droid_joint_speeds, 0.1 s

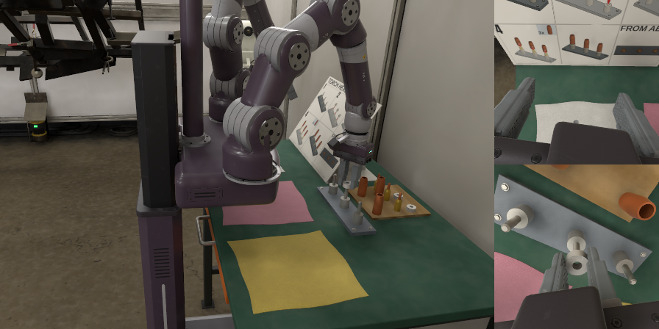R joints -27 24 24 107 0 25 -12, 371 -27 912, -1 -1 -100, 64 -77 0, 26. L joints 53 -19 26 129 43 32 -96, 295 367 1076, 47 3 -88, -12 -99 -9, 94. Torso joints 719. Base. Camera -97 -981 1414, 17 90 -41, 99 -16 4

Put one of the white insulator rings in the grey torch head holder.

[0.00, 0.04, 0.02, -0.02, 0.00, -0.04, 0.00, 0.77, 0.00, 0.00, 0.00, 0.00, 0.00, 0.00, 0.00, 0.00, 0.000, 0.000, 0.000, 0.00]
